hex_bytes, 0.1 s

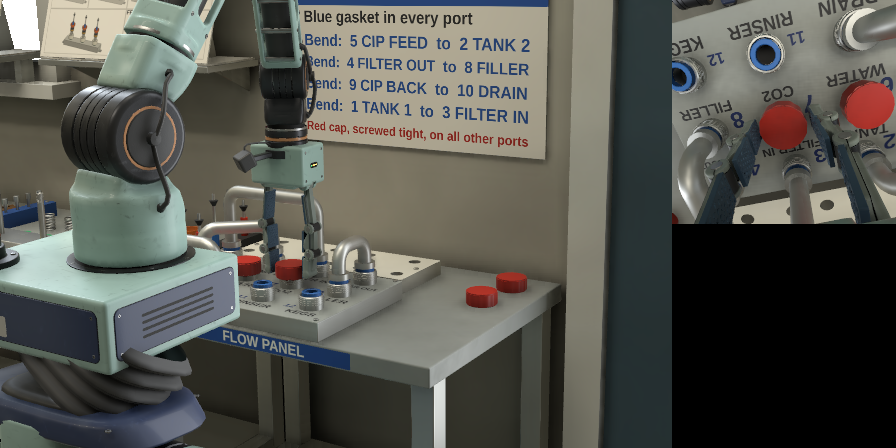R -80 456 1650, 0 100 -1, -85 0 53, 56. Base. Camera 527, -1 24 97, 100 2 0

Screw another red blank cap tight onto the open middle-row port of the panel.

8048067FC7ED7ED808E2F800800800
